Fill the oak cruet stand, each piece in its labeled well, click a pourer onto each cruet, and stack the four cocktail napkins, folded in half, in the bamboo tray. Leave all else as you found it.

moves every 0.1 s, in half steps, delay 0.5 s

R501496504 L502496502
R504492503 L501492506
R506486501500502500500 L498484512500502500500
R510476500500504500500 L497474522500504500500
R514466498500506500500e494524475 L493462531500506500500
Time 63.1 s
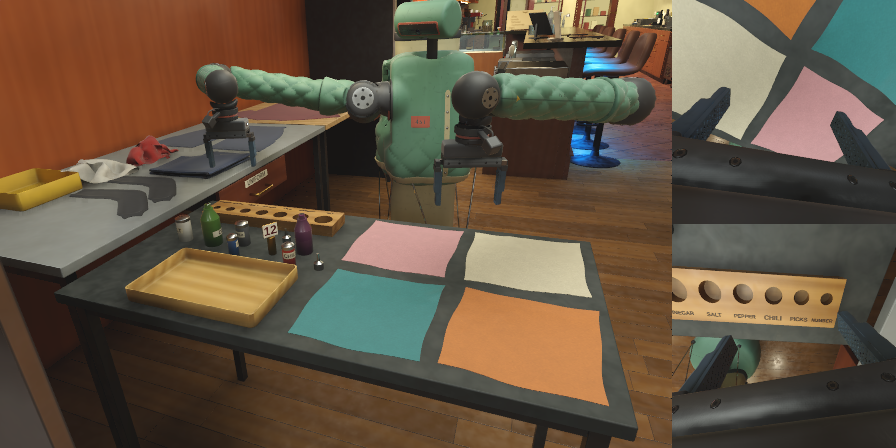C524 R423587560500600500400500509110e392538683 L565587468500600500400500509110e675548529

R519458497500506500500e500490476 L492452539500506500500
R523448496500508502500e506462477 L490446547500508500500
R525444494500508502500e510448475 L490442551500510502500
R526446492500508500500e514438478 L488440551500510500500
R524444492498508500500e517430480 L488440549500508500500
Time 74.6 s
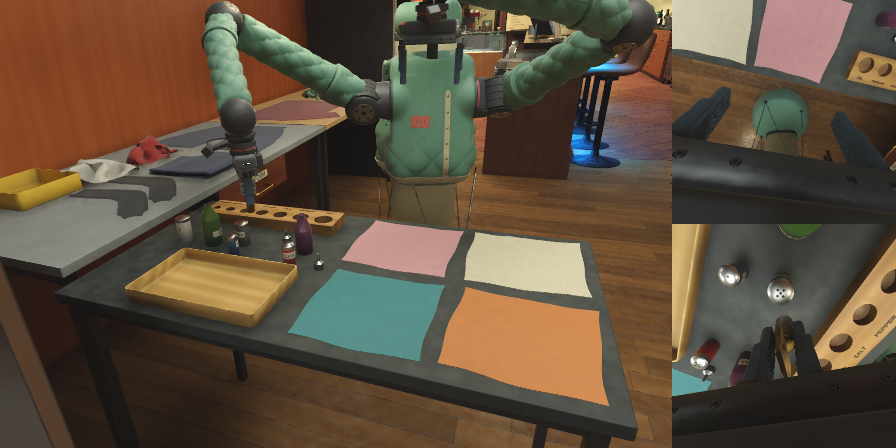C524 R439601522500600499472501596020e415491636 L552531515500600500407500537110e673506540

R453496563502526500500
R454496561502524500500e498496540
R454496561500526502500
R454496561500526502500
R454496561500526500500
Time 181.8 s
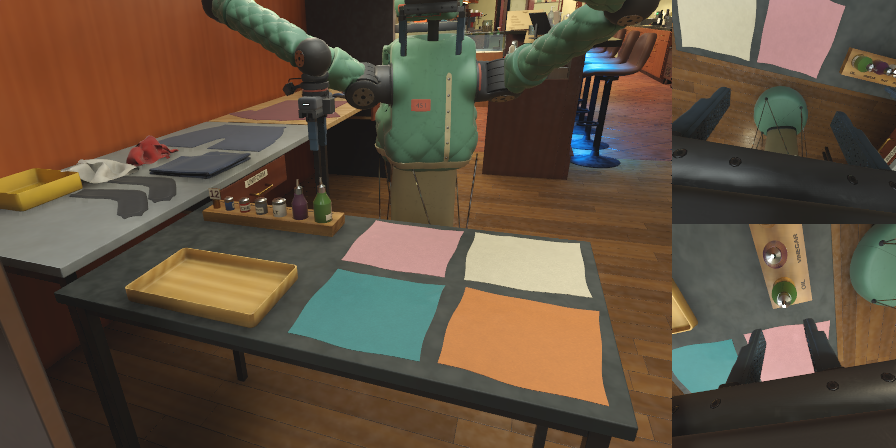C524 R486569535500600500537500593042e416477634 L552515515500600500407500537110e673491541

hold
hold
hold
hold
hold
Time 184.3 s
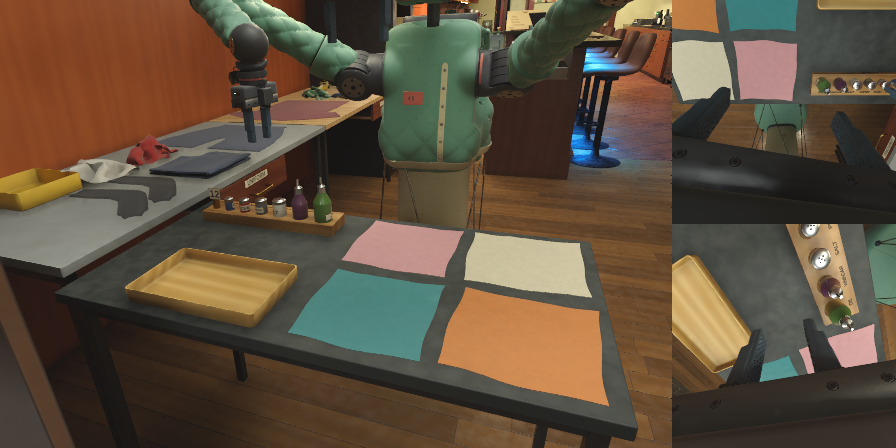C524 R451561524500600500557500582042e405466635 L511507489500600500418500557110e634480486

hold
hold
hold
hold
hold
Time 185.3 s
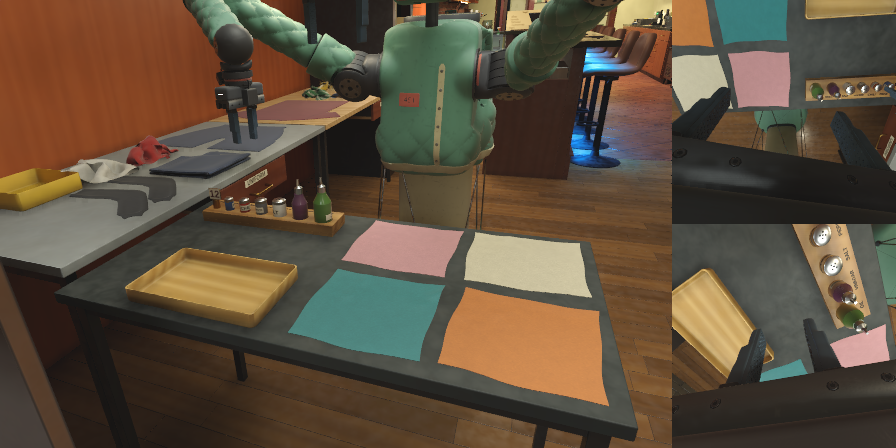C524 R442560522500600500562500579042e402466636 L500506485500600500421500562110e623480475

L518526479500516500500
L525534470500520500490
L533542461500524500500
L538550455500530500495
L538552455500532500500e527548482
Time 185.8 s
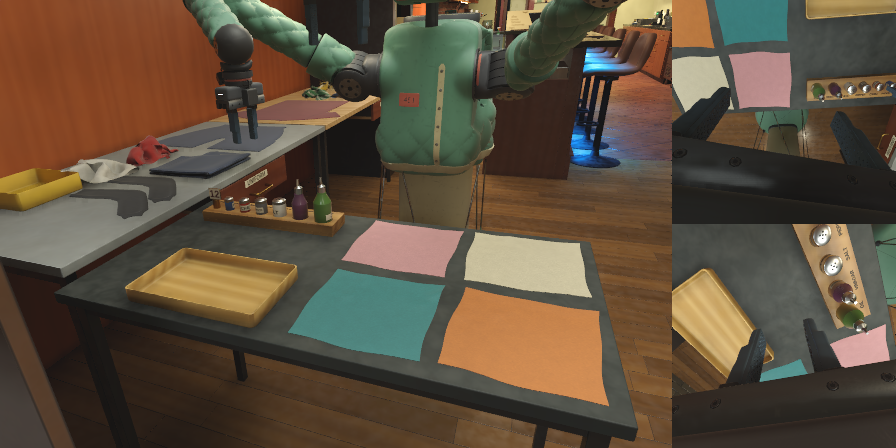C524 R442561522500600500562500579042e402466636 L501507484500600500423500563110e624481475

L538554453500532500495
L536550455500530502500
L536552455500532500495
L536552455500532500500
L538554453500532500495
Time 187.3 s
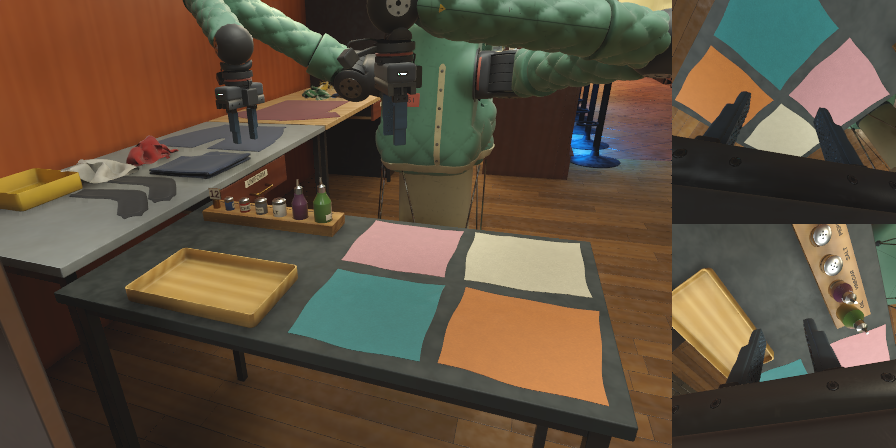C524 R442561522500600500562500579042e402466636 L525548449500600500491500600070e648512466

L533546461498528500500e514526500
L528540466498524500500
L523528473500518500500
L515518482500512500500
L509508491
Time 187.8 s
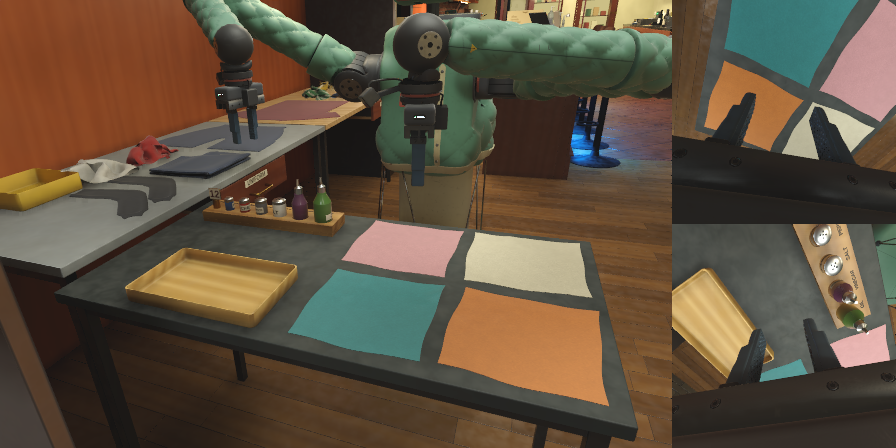C524 R442561522500600500562500579042e402467636 L534563436500600500520500598057e656522465

L504500499500502500497
L502496502500500500497
hold
hold
hold
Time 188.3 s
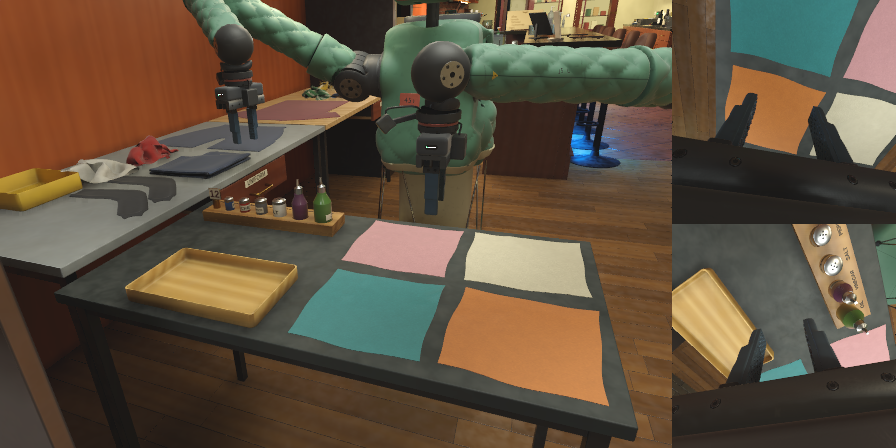C524 R442561522500600500562500579042e402467636 L539572428500600500537500593057e660527466

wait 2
R502496502498502498500
hold
R502494502497502495500e502498490
R502494502497504495500e501496494
R501492504495504493500
R503492505495506491500e498504502
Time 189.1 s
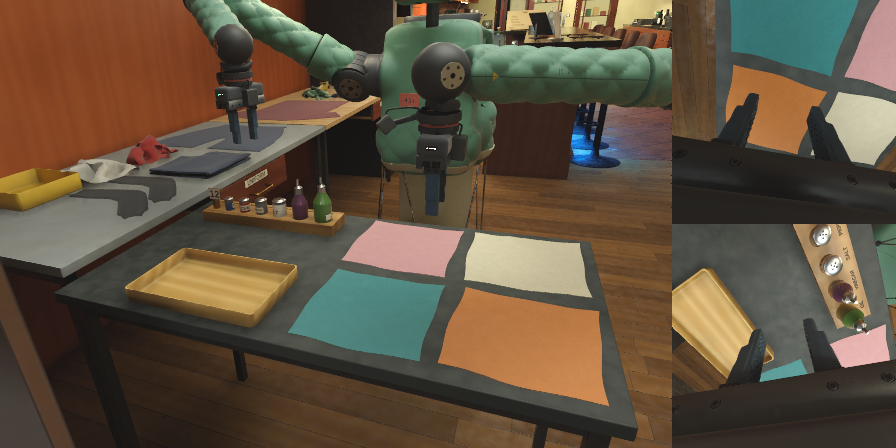C524 R442561522500600500562500579042e402467636 L540572428500600500537500593054e660527466

R502492502493506491500e502498502
R502490502493508491500e501498504
R504490503492508489500e497506508
R502488502490508486500e496506512
R502488502490510486500e496508514
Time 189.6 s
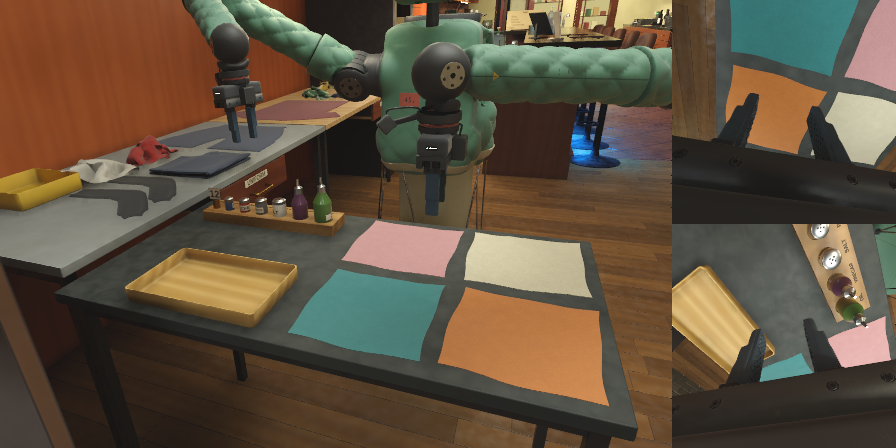C524 R442560522504600497564500577042e401468639 L540572428500600500537500593054e660527466

R502486502490510486500e496510515
R502484500488512484500e495510517
R500482498487512482500e492512523
R500480498487514482500e493514521
R500478498485514481500e495514521
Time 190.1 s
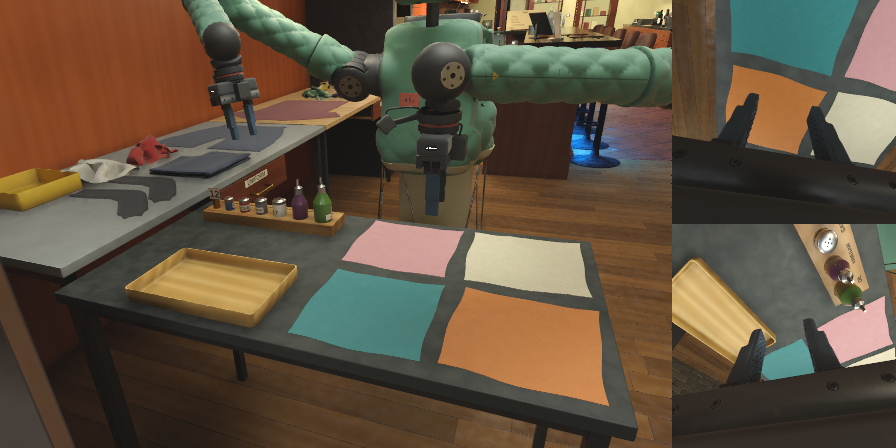C524 R442558523515598488569498572042e401468646 L540572428500600500537500593054e660527466

R501478496483514479500e494516525
R499476496483516477500e492520525
R497472493483518477500e492524525
R495470493481518477500e492526527
R493470493480518474500e492528527
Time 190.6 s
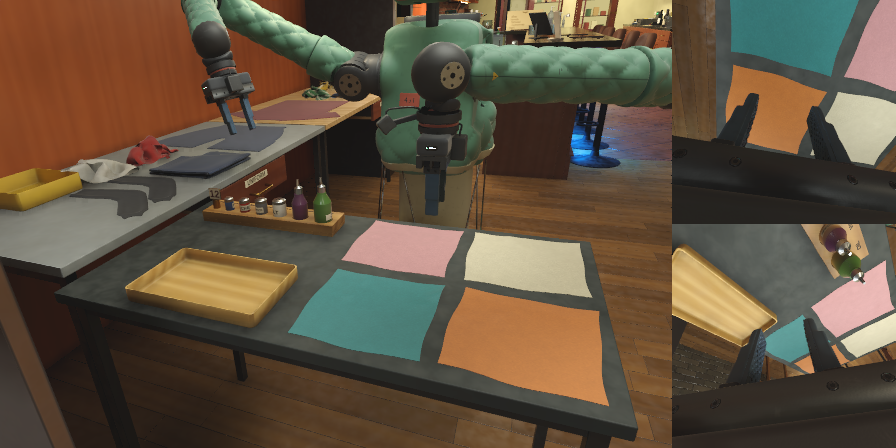C524 R442554522528593475577494564042e399472655 L539572428500600500537500593054e660527466

R491466491480520474500e490532527
R489466490480520474500e490534525
R487464490480522473500e490538525
R484462487478522470500e490538525
R480462487478522470500e488542522
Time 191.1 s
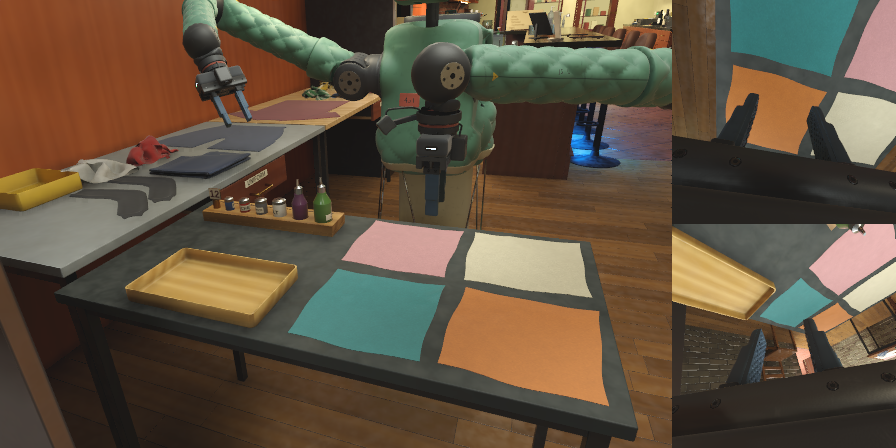C524 R440548520540580456584487553042e398478666 L539572428500600500537500593054e660527466

R478462488478524470500e487548520
R475464490480526471500e487554520
R473464490480524471500e485556516
R469464489481526469500e486558514
R467468489481526467500e486558510
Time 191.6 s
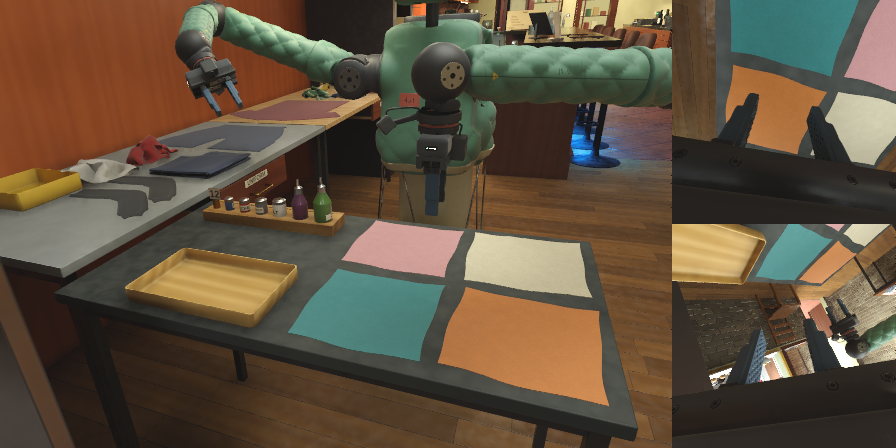C524 R436540517547558434588474540042e397487677 L540572428500600500537500593054e660527466

R465472488481526467500e485564508
R463474490483526467500e485566504
R461478490485528465500e486566502
R461484490487528466500e485570496
R461490490489526466500e485566492
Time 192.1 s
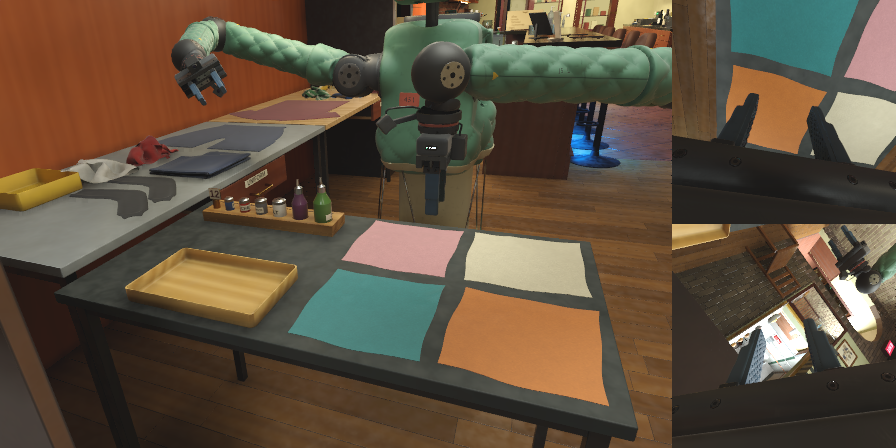C524 R428531513542532415586456526042e395500685 L539572428500600500537500593054e660527466

R463496490489526466500
R465504488492526464500
R470508485495524465500
R472514483497524465500e485560469
R477522482499524465500e485570467
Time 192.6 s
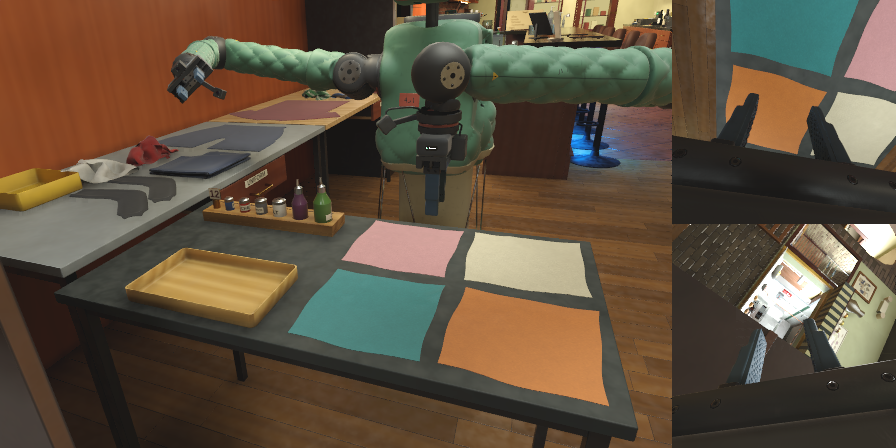C524 R417526509526508404573433514042e392515689 L539571428500600500537500593054e660527466

R483524479501522466500e486578459
R487532478503520466500e485574455
R496536475505520466500e486568449
R504538474509518467500e489564444
R511538471512516465500e487554441
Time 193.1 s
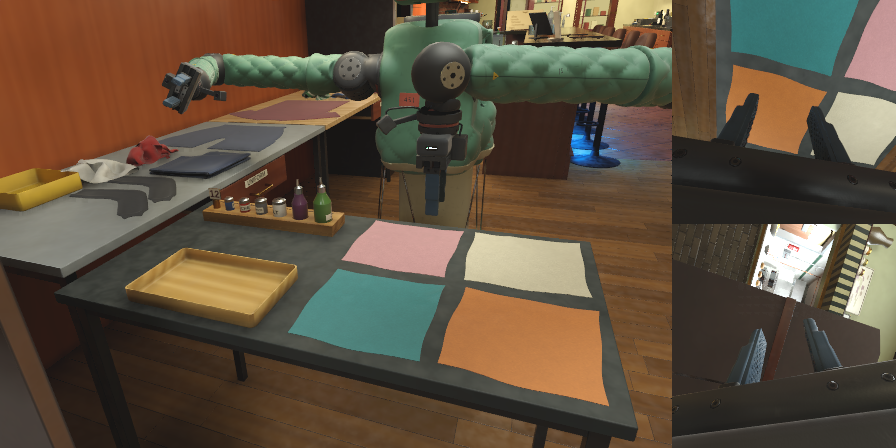C524 R408529504505498400550414504042e389529685 L540572428500600500537500593054e660527466

R515540470514516464500e490552436
R519534469517516458500e489542431
R523528471520514451500e491534430
R520514479521514445500e492528436 L504502503
R516494486520512440500
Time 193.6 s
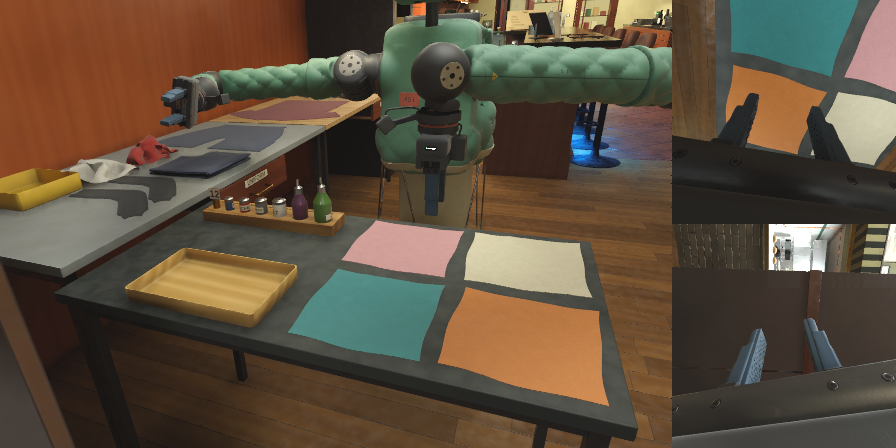C524 R406537498489503401525403495042e386544676 L539572428500600500537500593054e660527466

R514484498518510440500
R514476502513508441500
R518470503513508441500
R525474498517506442500
R537490486523500447500
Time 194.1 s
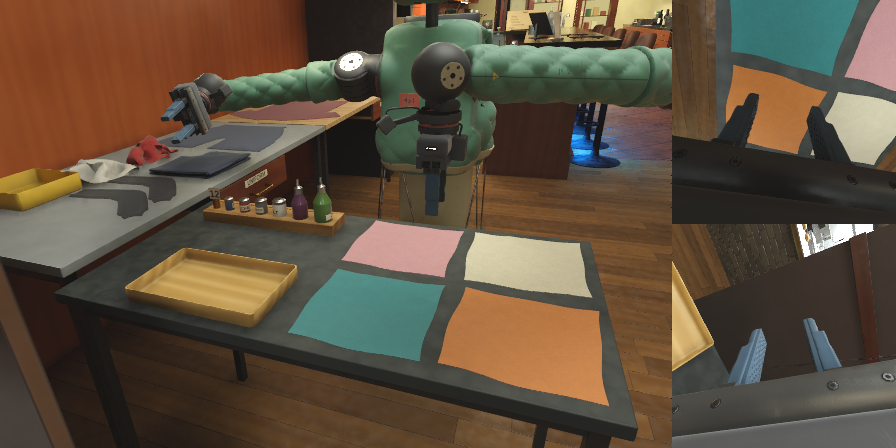C524 R410546490481527405477405478042e384552662 L540572428500600500537500593054e660527466

R548510467528496454500e498520413
R558532453530492466500e503520395
R563542447529490480500e506518389
R563546449528488490500e509514394
R562546451527488496500e510510396
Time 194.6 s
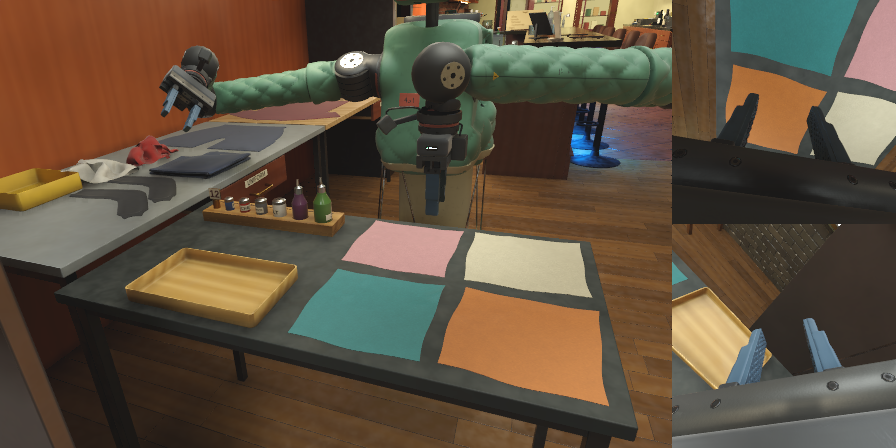C524 R414541489495546412431434469042e383553654 L540572428500600500537500593054e660527466

R564542452526486500500e515506393
R566540456524486504500e518504398
R565538460524486504500e522502400
R565534464521486505500e523498406
R564530466521484505500e525490407
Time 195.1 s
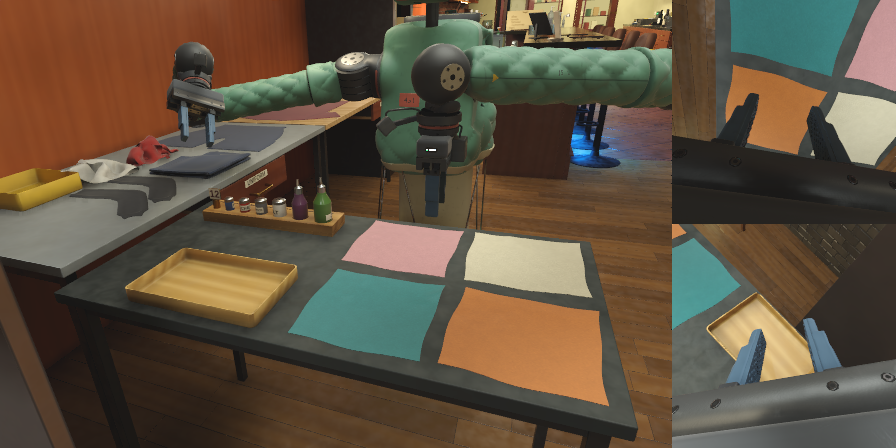C524 R429551476515567427422463450042e383556632 L540572428500600500537500593054e660527466

R564526470521486507500e527484409
R561520473521486509500e531484410
R560518477521486509500e532484414
R558516479519486509500e533482418
R553514482519488509500e532480426
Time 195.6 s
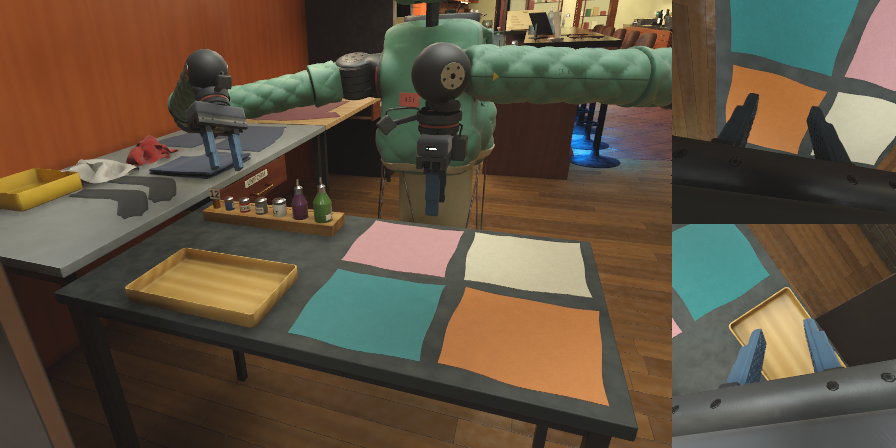C524 R445562464521581446431473433042e387555608 L540572428500600500537500593054e660527466

R549512486517488511500e534480428
R547508487517488511500e535482431
R542506489517490511500e535476435
R542504491515490510500e534478441
R538502492513490510500e536480441
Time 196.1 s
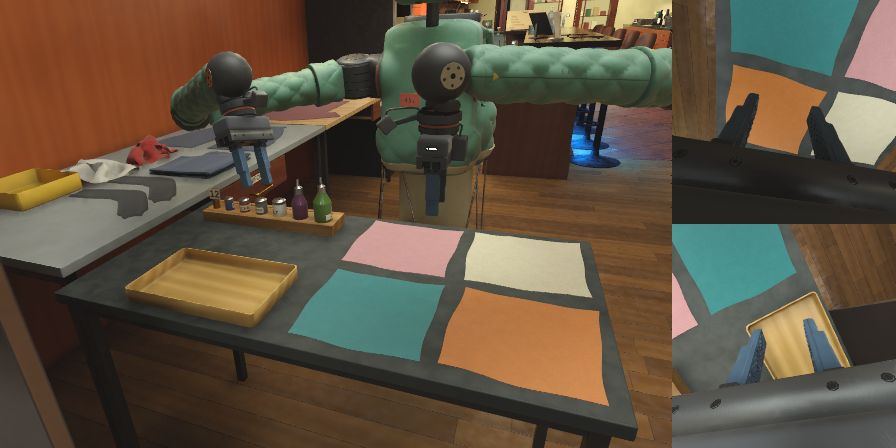C524 R460568457520591465442482421042e393550587 L540572428500600500537500593054e660527466

R533500493513492510500e533480448
R531502495513492510500e532480450
R527498494511492510500e532484454
R527496496511492508500e531484456 Le485502496
R523498498509494508500e528486462
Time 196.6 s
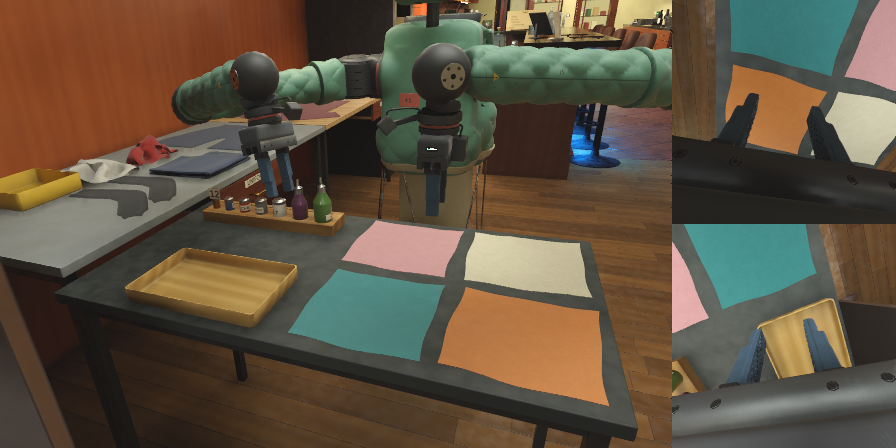C524 R472571453514597481452490413042e400542572 L540572428500600500537500593054e660527466

R518498499507496507500e528488464
R516496499507496507500e525486470
R514498500507496507500
R512492498505496505500
R510496502503496505500
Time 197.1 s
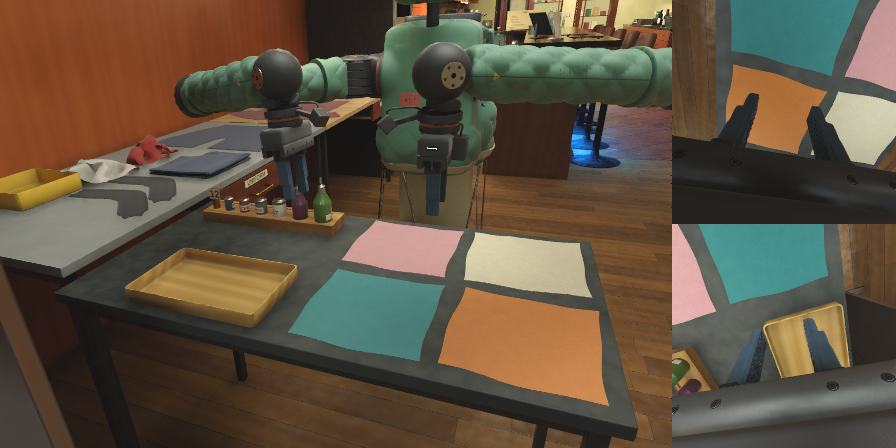C524 R478572451508599491458495409042e407536562 L540572428500600500537500593054e660526466

R510496502503498505500
hold
R504496501502500502500e512496486
hold
hold
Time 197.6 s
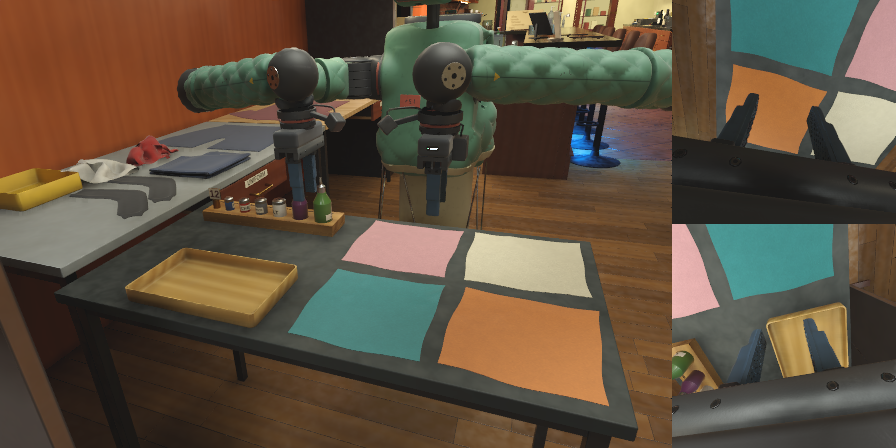C524 R483572450502600498462499407042e412531557 L540572428500600500537500593054e660527466

hold
hold
hold
hold
R499498504
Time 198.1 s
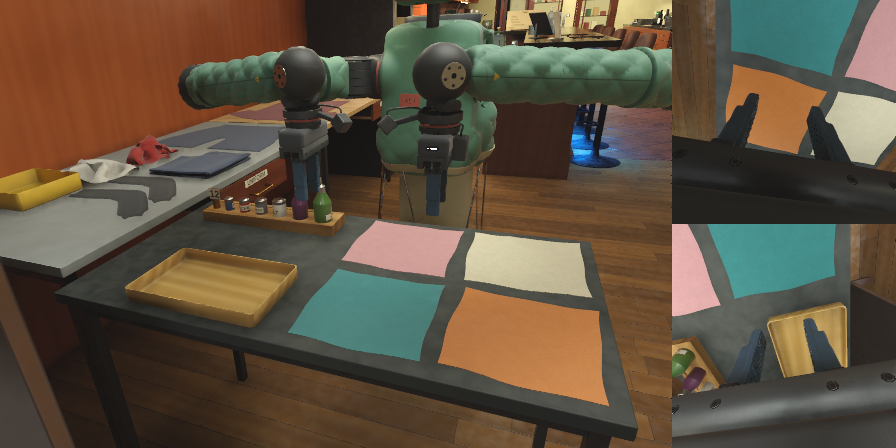C524 R484571450500600500463500407042e413529555 L540572428500600500537500593054e660527466

R497498504
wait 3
R502506502 L500506502
R502516502 L497516504
R504530503 L495528503
R504540501500498500503 L495538503
R506552501 L495552505e488526496
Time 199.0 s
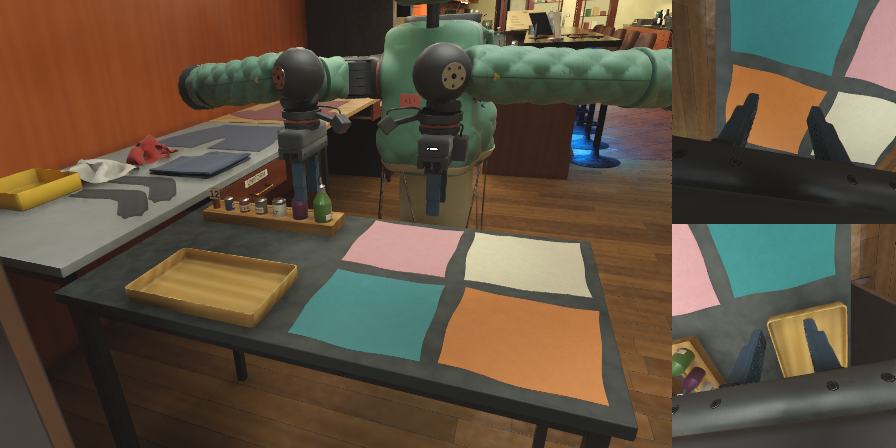C524 R484572450500600500463500407042e413529555 L540572428500600500537500593054e660527466

R506558501 L493560505
R506562501e508536489 L491562505e485524496
R506560501e508532491 L491560505500500502497e485540494
R506564501e510534489 L493562505e483542493
R506562501 L493564505
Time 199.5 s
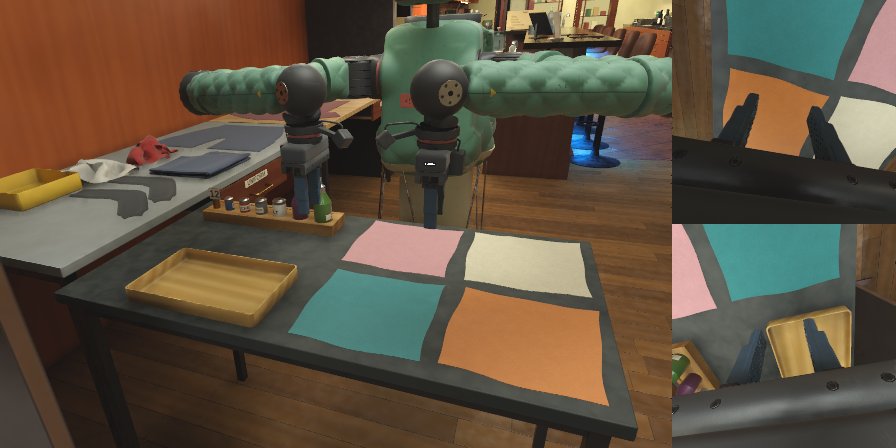C524 R484579450500600500463500407044e413533555 L539579428500600500537500593054e660530466

R506562501500500498503 L493562503
R506562501 L493562503
R506562499 L493562505498500500500
R508562501 L493564507
R506560501e516534486 L493560505
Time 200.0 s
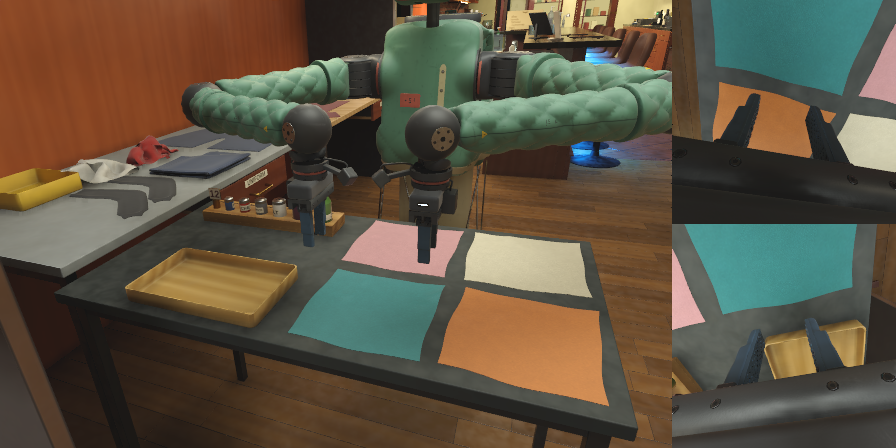C524 R486597450500600500463500407045e413540554 L537596429500600500537500593051e659537465

R504562501e516530486 L495562505
R502554500e514532490 L495552503
R502546502 L498546502
R500534502 L500532500
R500520502 L500522502
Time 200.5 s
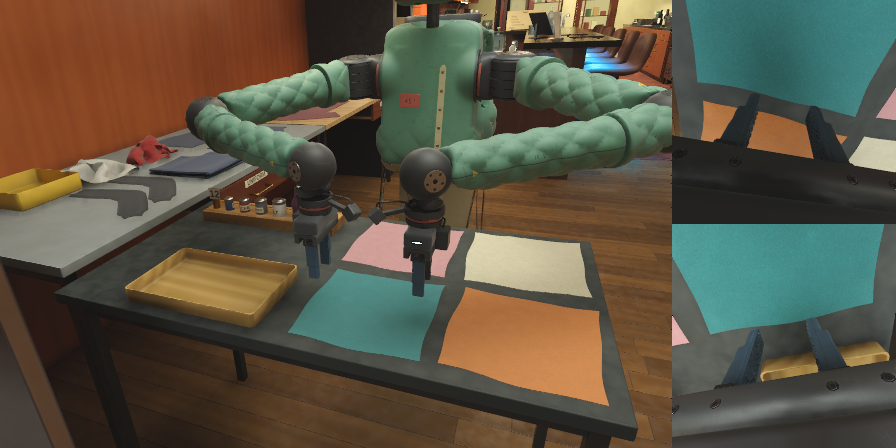C524 R487614449501600500463501407048e415550553 L535614430500600500537500593051e657545465

R500510502
L502502502
hold
hold
L500496502
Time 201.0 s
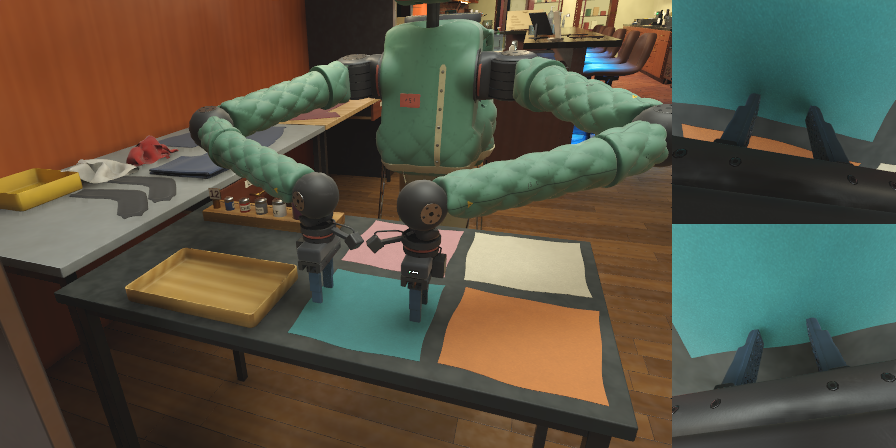C524 R488627449501600500463501407048e416556553 L534626430500600500537500593051e655552465

hold
L498496502
L496496501
hold
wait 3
R502500502 L500500502
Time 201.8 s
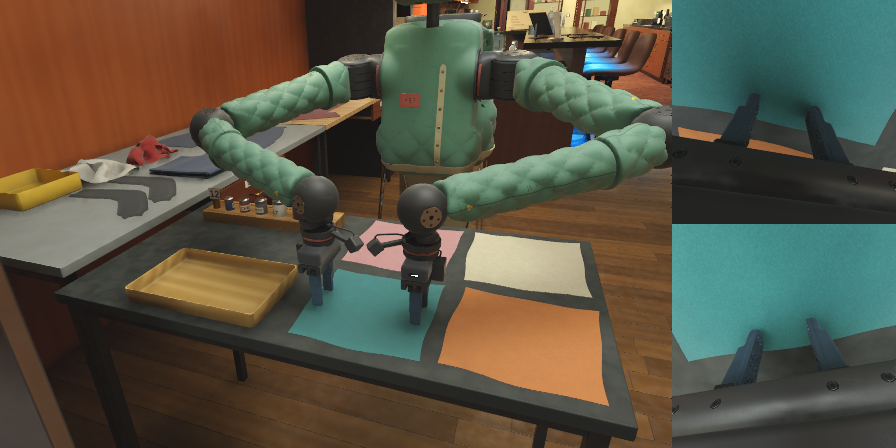C524 R488628449501600500463500407048e416557553 L534628430500600500537500593051e655553465

R502502502 L500504502
R500504502 L500504502
R500504502 L502504502
R500504502 L502502502
R500504502 L502504502
L500504502500500500497
R500504502500500500496 L500504502500500500493
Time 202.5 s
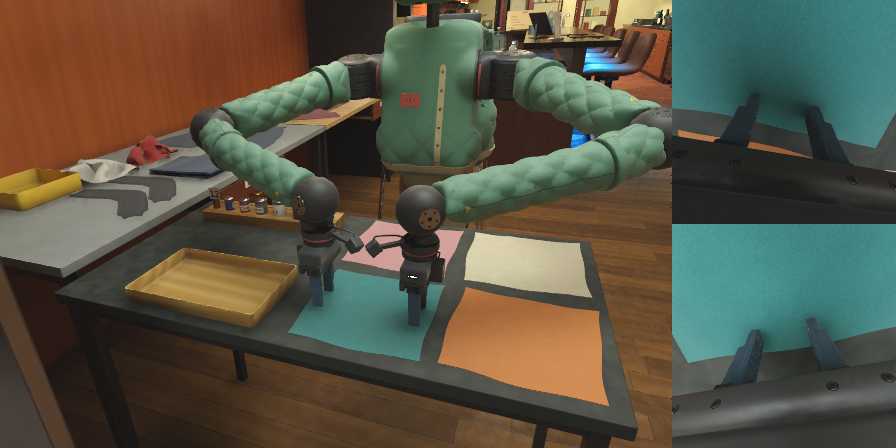C524 R488628449501600500463500407048e416557553 L534629430500600500537500593051e654554465

hold
hold
hold
R500502502500500500494 L500504500500500500495
hold
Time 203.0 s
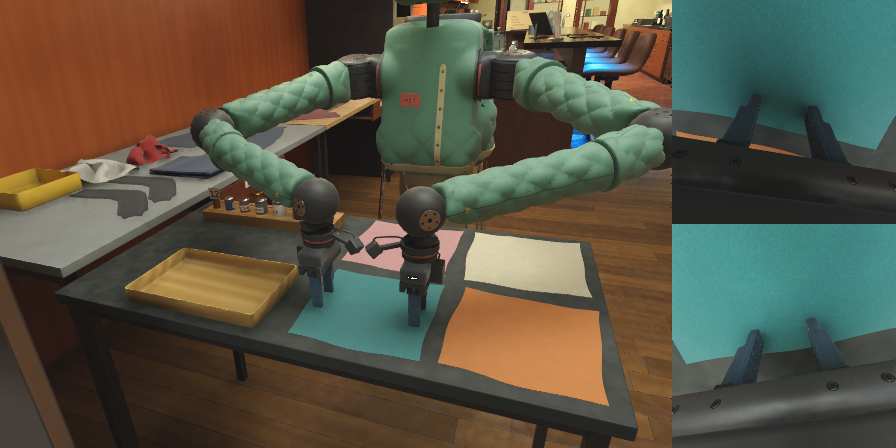C524 R488629449500600500464500407048e416557553 L534629430500600500537500593045e654554465

L502504502
L502502502
R500504502500500500495 L502502502500500500494
R500502502
hold
L502504502
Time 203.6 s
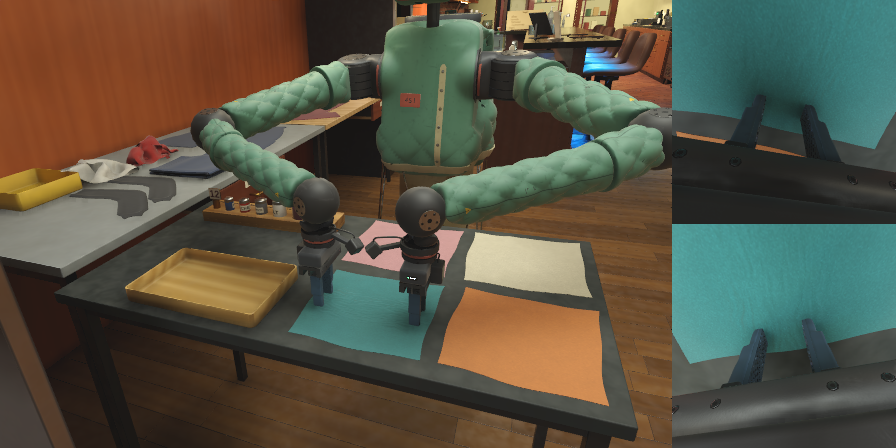C524 R488629449500600500464500407040e416557553 L534629430500600500537500593040e654554465

R500502502500500500494 L502504502500500500495
hold
L500502502
hold
R500504502500500500495 L500504502500500500494
hold
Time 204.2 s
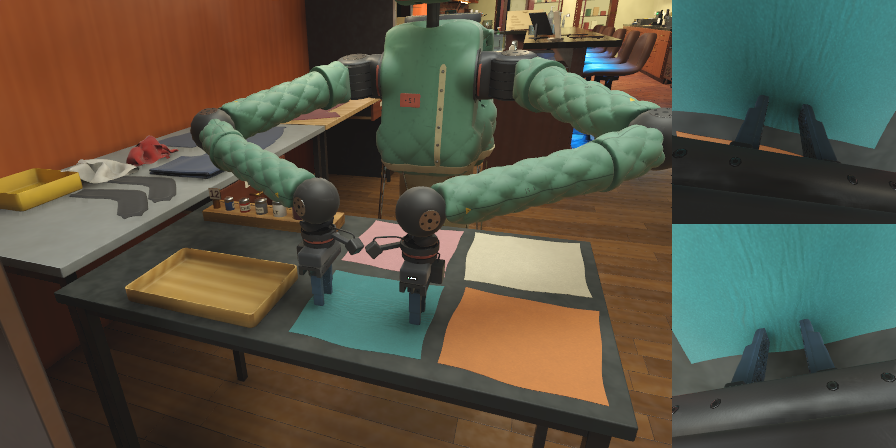C524 R488629449500600500464500407029e416557553 L534629430500600500537500593030e654554465

R502502502 L502502502
hold
R500502502500500500494 L502504502500500500495
hold
hold
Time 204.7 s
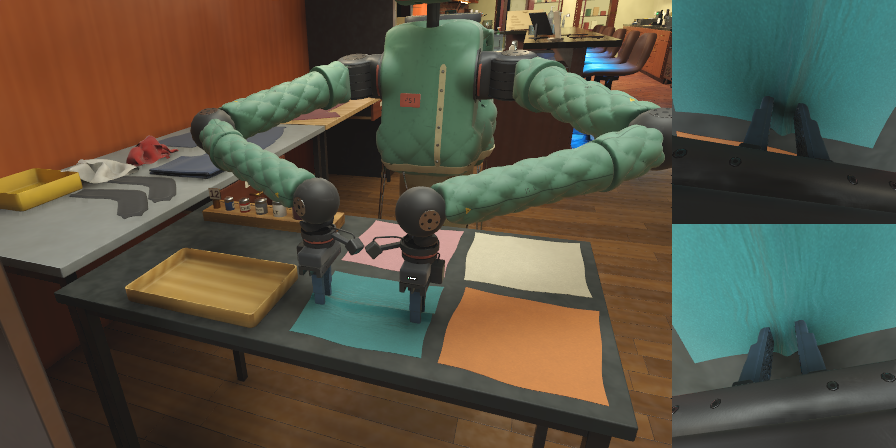C524 R488629449500600500464500407025e416557553 L534629430500600500537500593025e654554465

L500502502
R500504502500500500495 L500502502500500500494
L502504502
hold
R502502502
R502502502500500500495 L502502502500500500496
hold
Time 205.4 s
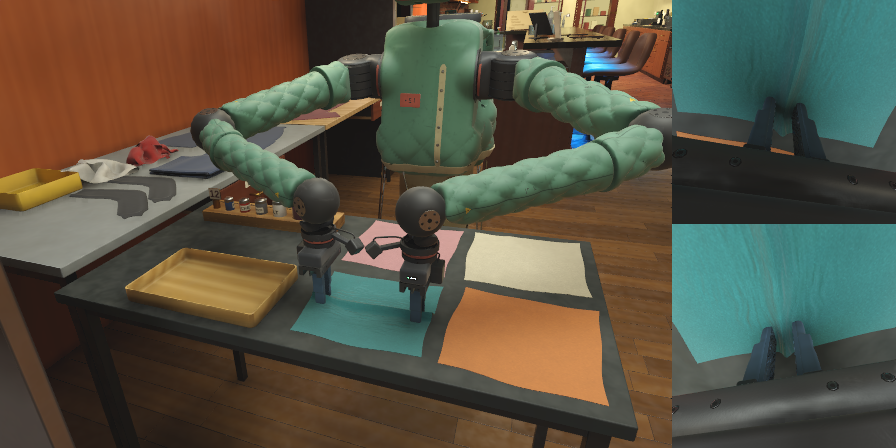C524 R488629449500600500464500407015e417557553 L534629430500600500537500593014e654554465

L500504502
hold
R499504504500500500497 L502502502500500500496
hold
L502504502500500500504
R499502504
R499502504500500500495 L502504502500500500495
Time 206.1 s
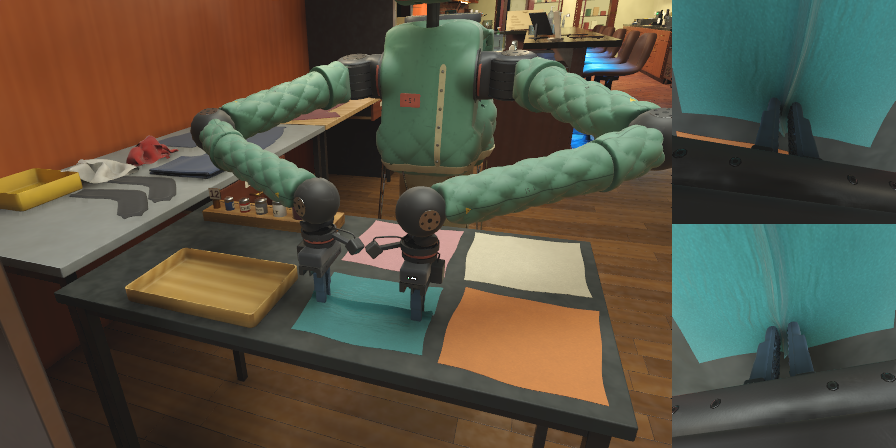C524 R488629449500600500464500407010e417557553 L534629430500600500537500593011e654554465

hold
R500504502 L502502502
hold
hold
R500502502 L500504500
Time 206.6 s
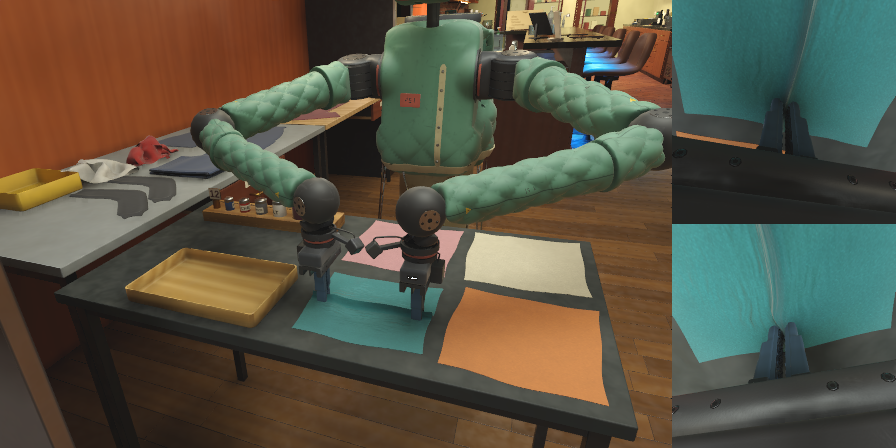C524 R488629449500600500464500407005e416557553 L534629430500600500537500593006e654554465

hold
hold
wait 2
R500498502 L502498502
R500490502 L502490502
R500480502 L500480502
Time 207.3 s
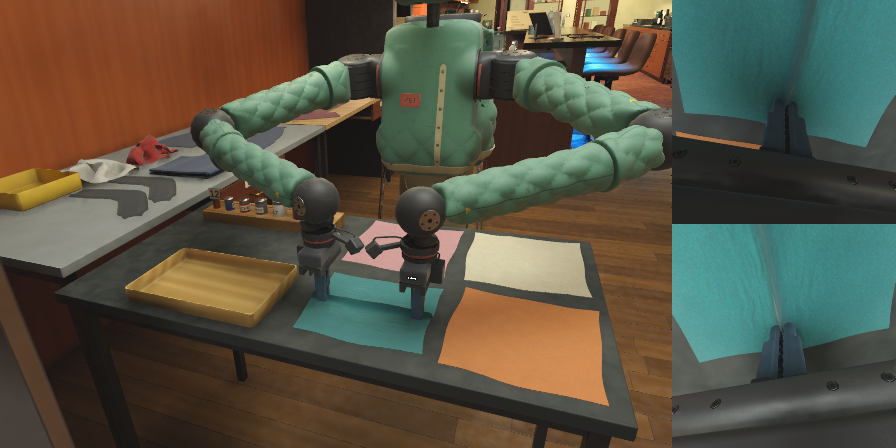C524 R488629449500600500464500407002e416558553 L534629430500600500537500593002e654554465

R501468504 L500468502
R501460504 L502458502
R499456504 L502456502
R500456502 L500456502
R500456500 L500458502e486482496
R500456500 L500456500e486482496
R500456502 L502454502
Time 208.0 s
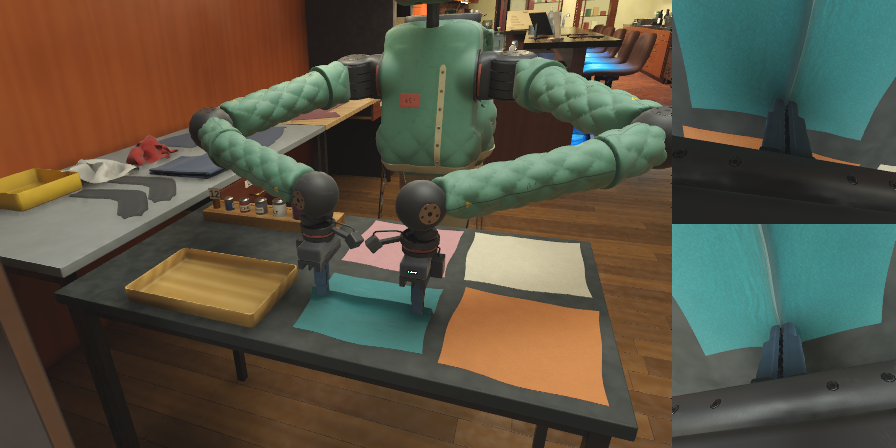C524 R488625449500600500464500407002e416556553 L534625430500600500537500593002e655553465

R500456502 L501458504
R502454502e508484489 L500456502
R502456502e508480489 L500454502
R500456502 L500454502
R500456502 L502456502
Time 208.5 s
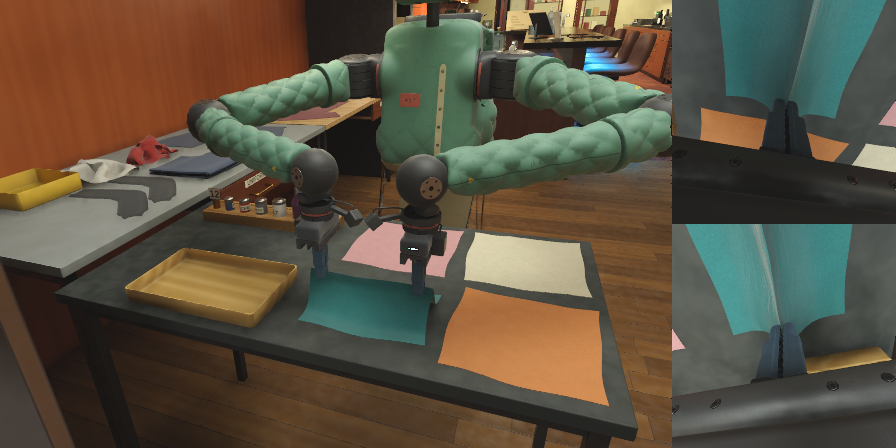C524 R488614449500600500464500407002e415551553 L534614430500600500537500593002e655547465

R500456502 L500456502
R502456502 L500456502
R502456502 L500456502
R500460502 L502460502
R500466502 L502464502e488488496
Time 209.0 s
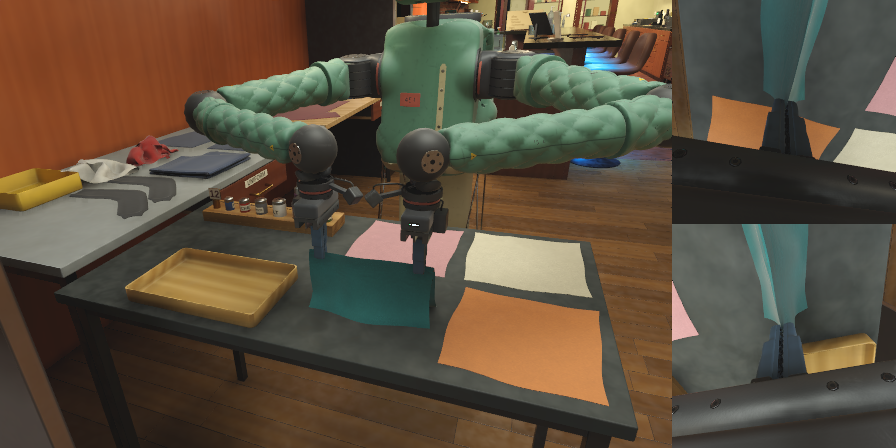C524 R488603449500600500464500407002e415545553 L534603430500600500537500593002e656543465

R500474502 L500474502e486492498
R502480502 L500480502e484496497
hold
hold
hold
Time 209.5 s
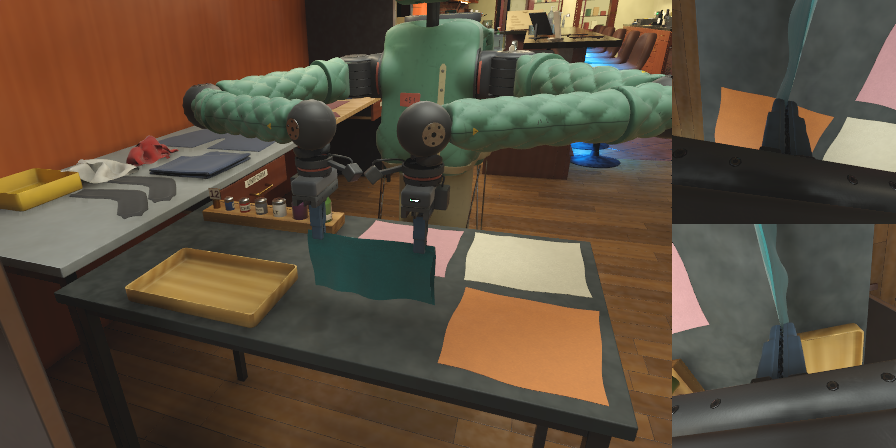C524 R488592449500600500464500407002e415541553 L534592430499600500537500593002e656538465

hold
hold
R489494502 L491494503498500500500
R479492503498500502500 L479492503
R465490501496502501500e491496505 L465488503496500501500
